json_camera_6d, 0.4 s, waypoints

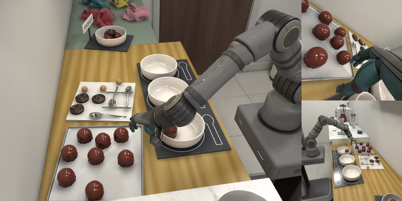R -25 105 836, -3 67 75, -78 -49 40, 59, tips 12 4 105, 18 75 106, 3 75 105. Base. Camera 697, 0 -77 -64
{"arm": {"position": [-0.025, 0.105, 0.836], "rotation": [-0.631, 0.566, -0.530, -0.775, -0.487, 0.403], "gripper": 0.059, "thumb": [0.012, 0.004, 0.105], "index": [0.018, 0.075, 0.106], "middle": [0.003, 0.075, 0.105]}, "base": [0.000, 0.000, 0.000]}

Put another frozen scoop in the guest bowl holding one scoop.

{"arm": {"position": [-0.065, 0.136, 0.821], "rotation": [-0.481, 0.722, -0.498, -0.876, -0.420, 0.237], "gripper": 0.059, "thumb": [0.012, 0.003, 0.105], "index": [0.018, 0.075, 0.106], "middle": [0.003, 0.075, 0.105]}, "base": [0.000, 0.000, 0.000]}
